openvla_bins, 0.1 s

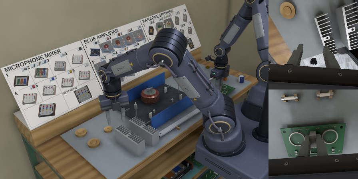R 464 -14 1608, 6 86 51, 74 -38 55, 13. L -74 125 1194, 7 85 51, 96 -20 21, 46. Base. Camera 1730, -6 -85 -51

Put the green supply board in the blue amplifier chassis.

127 124 124 128 127 127 0 128 128 128 128 128 128 107 128 128 128
